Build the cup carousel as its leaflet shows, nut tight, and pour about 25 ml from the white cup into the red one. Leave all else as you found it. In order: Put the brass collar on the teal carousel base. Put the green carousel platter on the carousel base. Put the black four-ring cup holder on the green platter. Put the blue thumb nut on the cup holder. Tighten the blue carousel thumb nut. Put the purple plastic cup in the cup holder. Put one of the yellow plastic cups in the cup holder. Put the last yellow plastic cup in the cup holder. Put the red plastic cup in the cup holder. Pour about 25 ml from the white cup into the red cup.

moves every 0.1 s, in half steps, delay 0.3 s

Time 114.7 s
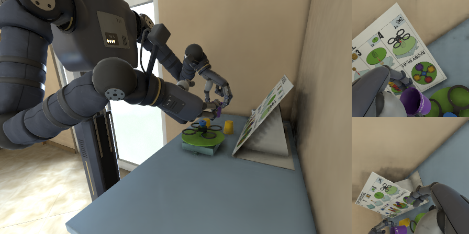C518 R517519357548500588567564464064t515507624i524586625m506586625r490540566l479539560e405534344 L540545414500600500410500544041t515481625i524425625m506424625r490457556l478458551e511520502

hold
hold
L500514498502500498500
L498528498503500496500
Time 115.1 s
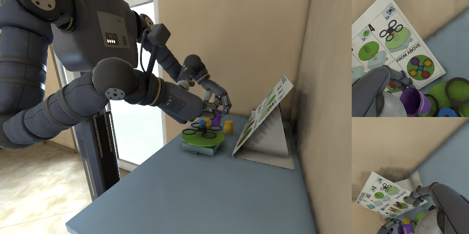C518 R517519357548500588567564464064t515507624i524586625m506586625r490540566l479539560e405534344 L540549414500600500410500544041t515481625i524425625m506424625r490457556l478458551e509521503

L498532498
L500530500
L498530502
L498528500
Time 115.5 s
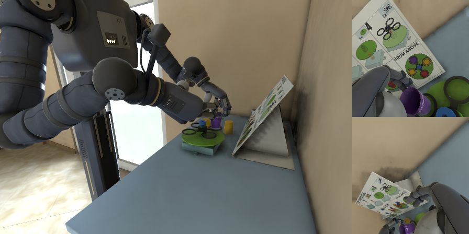C518 R517519357548500588567564464064t515507624i524586625m506586625r490540566l479539560e405534344 L540553413501600501410501544041t515481625i524425625m506424625r490457556l478458551e507522503

L500516500
hold
hold
L500502500
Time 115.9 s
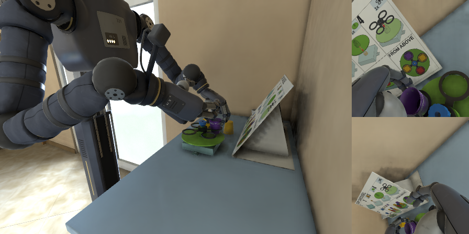C518 R517519357548500588567564464064t515507624i524586625m506586625r490540566l479539560e405534344 L539560413501600501410501544041t515481625i524425625m506424625r490457556l478458551e506523504

Lt500494499i500502500m500503499
Lt500498500i500501500m500501500
Lt500501500i500499500m500499500
L500500500t500502500i500498500m500498500
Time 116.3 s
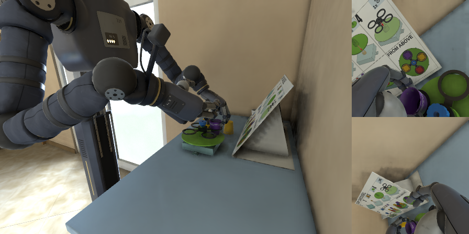C518 R517519357548500588567564464064t515507624i524586625m506586625r490540566l479539560e405534344 L539560414502600501410501544041t515481624i524425625m506424625r490457556l478458551e505523504

Lt500503500i500497500m500497500
Lt500504500i500496500m500496500
Lt500508500i500493500m500493500r500502503l501502503
Li500494500m500495500l500501503
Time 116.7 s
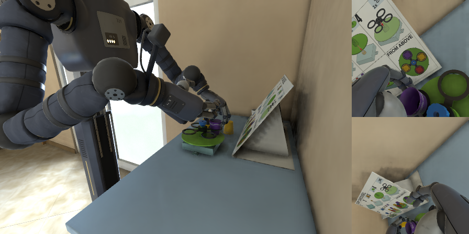C518 R517519357548500588567564464064t515507624i524586625m506586625r490540566l479539560e405534344 L539560414501600501410501544045t515483625i524423625m506422625r490457556l478458551e505523504

Lr500502507l500501504
Lr500501504l500501502
L500496500t500503500i500497500m500498500l501502504
L500478500t500502500r500500502l501501504
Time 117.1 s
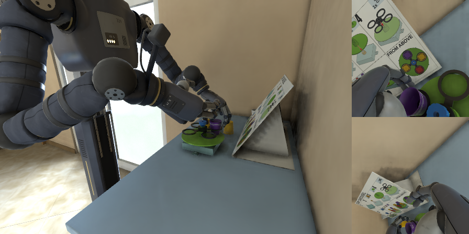C518 R517519357548500588567564464064t515507624i524586625m506586625r490540566l479539560e405534344 L539560413502600501410501544059t515490625i524417625m506416625r490459560l478459554e505523504

L502456502t500499500i500501500m500501500r500500504
L505434507500498500500t500493500i500504500m500504500r500500503e527482497
L515422517500494500500t500497500i500503500m500503500r500500502l500500501
L534444538500486502500t500496500i500502500m500502500
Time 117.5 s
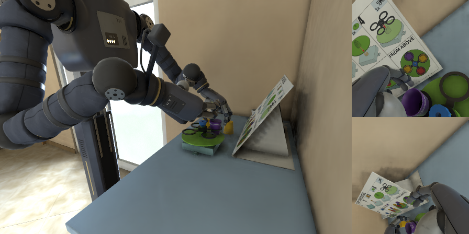C518 R517519357548500588567564464064t515507624i524586625m506586625r490540566l479539560e405534344 L540555414502600501410501544062t515492625i524414625m506415625r490460564l479461559e507522503

L550474560500480502500t500501500
L561492572500478502500
L562502574500476502500
L561510572498476500500m500499500
